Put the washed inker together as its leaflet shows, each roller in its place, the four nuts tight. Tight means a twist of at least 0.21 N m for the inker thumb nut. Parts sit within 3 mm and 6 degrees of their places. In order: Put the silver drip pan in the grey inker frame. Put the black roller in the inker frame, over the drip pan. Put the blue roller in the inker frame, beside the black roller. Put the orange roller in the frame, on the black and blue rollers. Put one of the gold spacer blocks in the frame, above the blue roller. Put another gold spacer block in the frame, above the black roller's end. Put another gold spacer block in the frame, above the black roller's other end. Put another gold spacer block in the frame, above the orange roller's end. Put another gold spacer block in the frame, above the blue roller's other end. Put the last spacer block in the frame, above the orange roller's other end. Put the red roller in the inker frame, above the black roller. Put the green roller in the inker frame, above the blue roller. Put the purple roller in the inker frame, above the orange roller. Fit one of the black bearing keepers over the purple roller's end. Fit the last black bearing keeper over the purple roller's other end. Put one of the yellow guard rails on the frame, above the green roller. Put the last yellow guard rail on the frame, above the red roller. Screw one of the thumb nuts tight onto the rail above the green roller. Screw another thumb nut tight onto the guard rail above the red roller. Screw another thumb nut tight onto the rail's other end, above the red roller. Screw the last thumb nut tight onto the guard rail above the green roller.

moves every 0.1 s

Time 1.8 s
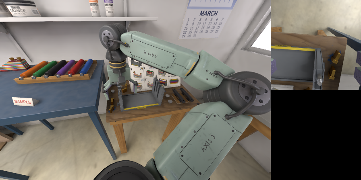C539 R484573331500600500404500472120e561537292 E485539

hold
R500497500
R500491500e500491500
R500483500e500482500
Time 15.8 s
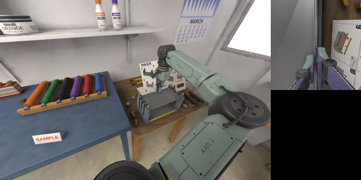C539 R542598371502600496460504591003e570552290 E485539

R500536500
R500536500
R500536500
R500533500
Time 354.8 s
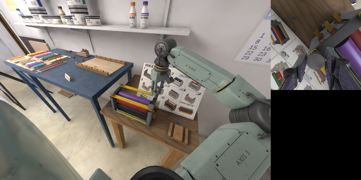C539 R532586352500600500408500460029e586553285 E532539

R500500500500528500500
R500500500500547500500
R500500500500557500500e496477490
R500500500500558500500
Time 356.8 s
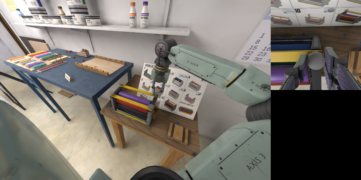C539 R532586351499600500584500446028e584541279 E532539

R501500500500560499500e499498499
R501500500500559499500e500500500
R501500500500558499500e499498500
R501500500500559499500e500500501
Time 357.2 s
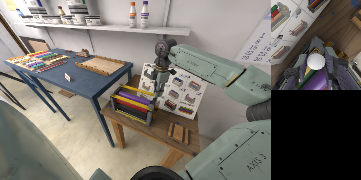C539 R532586351500600500524500403028e584541279 E532539

R501500499500560499500
R501500499500555500500e495485494
R501500499500534500500
R500500499499513500500
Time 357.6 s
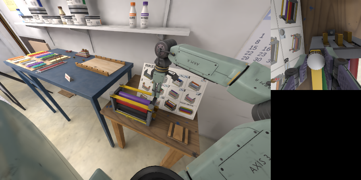C539 R532586352500600500452500412028e583537277 E532539

hold
hold
R500500499500497500510
R500500499500491500508
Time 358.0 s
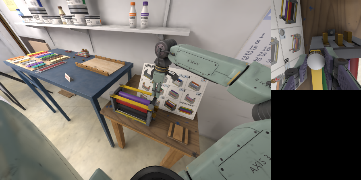C539 R532586351500600500454500411029e583537277 E532539

R500500499499472500500
R500500500499452499500
R500501500500443500500
R501500500500442500500e506525511
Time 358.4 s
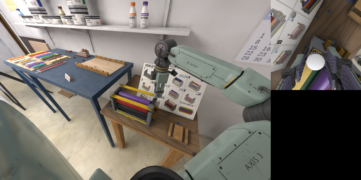C539 R532586351500600500521500402036e585543280 E532539

R500500500500442500500
R500500500500441500500e502512506
R500500500500441500500e501505502
R500500500500441500500e500500500
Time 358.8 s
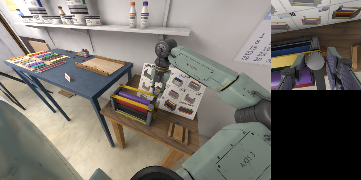C539 R532586351500600500582500443036e586550283 E532539

R500500500500442500500e500501501
R500500500500442500500e499498500
R500500500500442500500e500500500
R500500501500441500500e499496499
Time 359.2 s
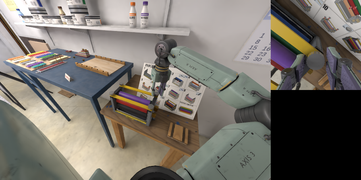C539 R532586351500600500597500525036e586549283 E532539

R500500501500442500500e500501501
R500500500500442500500e500499499
R500500500500442500500e500502501
R500500500500442500500e500498499
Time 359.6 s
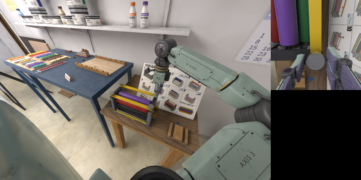C539 R532586352500600500533500594036e586549283 E532539

R500500500500441500500e500502501
R500500500500442500500e499498500
R500500500500442500500e500503502
R500500500500442500500e500498499
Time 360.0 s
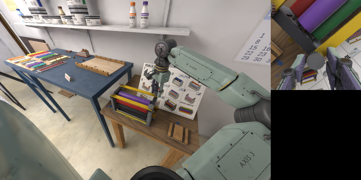C539 R532586352500600500451500587036e586550283 E532539

R499500500500441500500e500502501
R500500500500442500500e499498500
R500500500500442500500e500502501
R500500500500442500500e500498499
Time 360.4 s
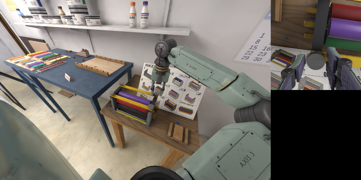C539 R532586351500600500402500519036e586550283 E532539

R500500500500441500500e500502502
R500500500500446500500
R500500500500466500500
R500501500500487500500
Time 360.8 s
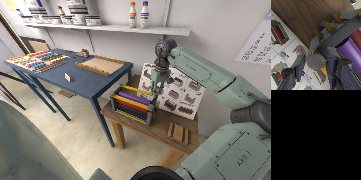C539 R532586351500600500409500458036e586553285 E532539

R500500499
hold
R500500500500501500464
R500500500500503500500
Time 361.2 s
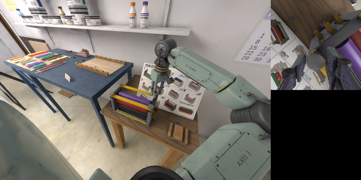C539 R532586351500600500409500458032e587553285 E532539

R500500500500509500500
R500500500500528500500
R500500500500547500500
R500500500500557500500e495477491
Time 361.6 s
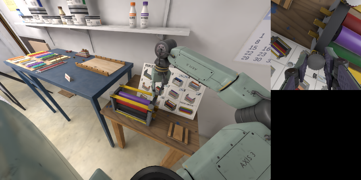C539 R532586351500600500400500506028e586549283 E532539

R500500500500558500500
R500500500500558500500
R500500500500559500500e497490496
R500500500500559500500e498494498
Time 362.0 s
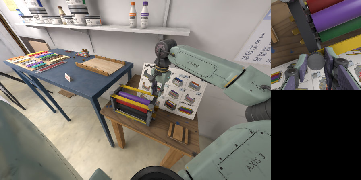C539 R532586351500600500432500573028e584541279 E532539

R500500500500558500500e499499500
R500500501500558500500e500501501
R500500501500559500500e500500501
R500500501500558500500e501501500
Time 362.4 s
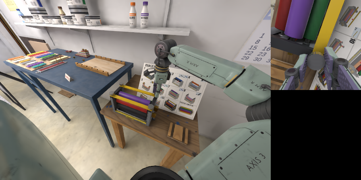C539 R532587351500600500522500598028e584541279 E532539

R501500501500558500500e500499499
R501500500500558500500e500502501
R501500500500559500500e500500500
R501500500500559500500e500500500
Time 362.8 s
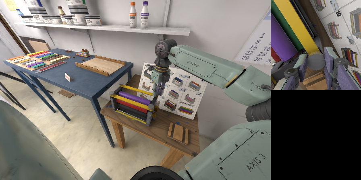C539 R532586351500600500582500557028e584541279 E532539

R501500500500560499500e500501501
R501500500500558499500e500499499
R501500500500558499500e500501501
R501500500500558499500e500499499
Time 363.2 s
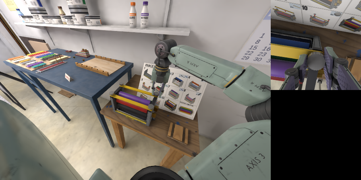C539 R532587351500600500596500474028e584541279 E532539

R501500500500558499500e500501501
R501500499500558499500e499496498
R501500499500559500500e499498499
R501500499500559500500e500499499
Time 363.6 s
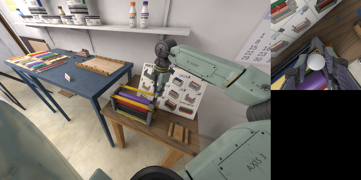C539 R532586351500600500542500409028e584541279 E532539

R501500499500558500500e500499500
R500500499500558500500
R500500499500554500500e498495498
R500500499500534500500e501504502
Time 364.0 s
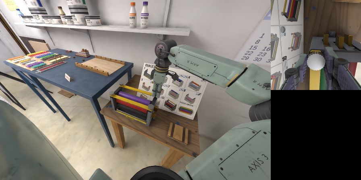C539 R532587351500600500455500411028e584539278 E532539

hold
hold
R500500499499500500500
hold
hold
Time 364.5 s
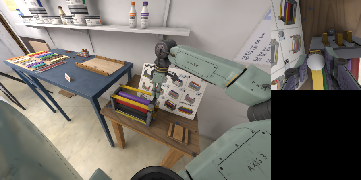C539 R532587351500600500451500413028e584540279 E532539

R500500499500497500510
R500500499500490500508
R500499499499472500500
R500500500499455500500
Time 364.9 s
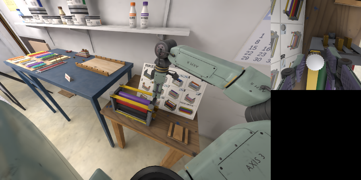C539 R532587351500600500478500403036e585542280 E532539

R500501500500446500500e505523510
R500500500500445500500
R500500500500445500500e502511505
R500500500500444500500e501504502
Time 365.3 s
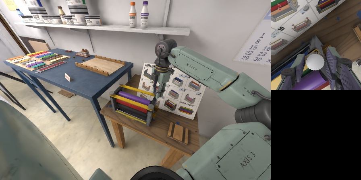C539 R532586351500600500547500412036e586549283 E532539

R500500500500444500500e500499500
R500500500500443500500e500500500
R500500500500443500500e500499499
R500500500500443500500e500501500
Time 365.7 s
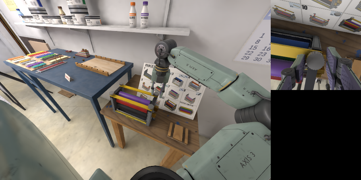C539 R532587351500600500599500485036e586550283 E532539

R500500501500444500500e499498500
R500500501500444500500e500500500
R500500500500444500500e500498499
R500500500500445500500e500501501
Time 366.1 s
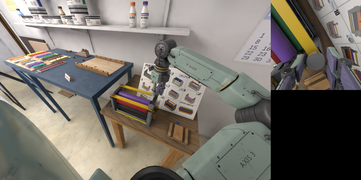C539 R532587351500600500584500554036e586549283 E532539

R500500500500443500500e500499500
R500500500500444500500e500500500
R500500500500444500500e499498500
R500500500500444500500e500500500
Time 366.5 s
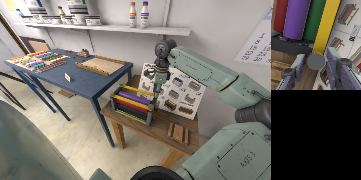C539 R532587351500600500506500600036e586549283 E532539

R500500500500444500500e500504502
R500500500499444500500e500501501
R500500500499445500500e500501501
R499500500500448500500e499496499
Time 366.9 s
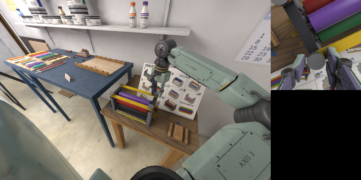C539 R532587351500600500431500572036e586550284 E532539

R500500500500467500500
hold
R500500500
hold
R500500500500501500464
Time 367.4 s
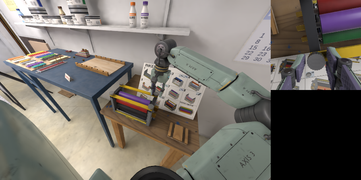C539 R532586351500600500418500557036e586549283 E532539

R500500500500503500500
R500500500500509500500
R500500500500527500500
R500500500500546500500
